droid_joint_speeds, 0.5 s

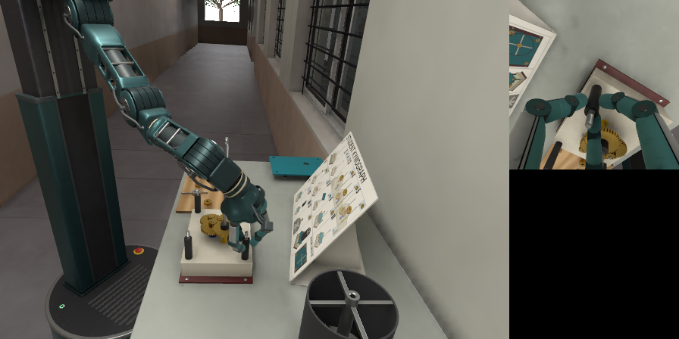R joints 18 53 36 41 -67 124, 665 -101 102, -1 16 -99, -85 -52 -8, 18, tips 0 -19 152, 14 8 152, -15 9 152. Torso joints 649. Base. Camera 954 -629 586, -42 80 -44, 87 49 6

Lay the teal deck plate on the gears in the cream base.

[0.00, -0.01, 0.04, -0.01, -0.02, 0.02, 0.82, 0.000, -0.002, 0.000, 0.006, 0.004, 0.000, -0.004, 0.003, 0.000, 0.000, 0.000, 0.000, 0.000]
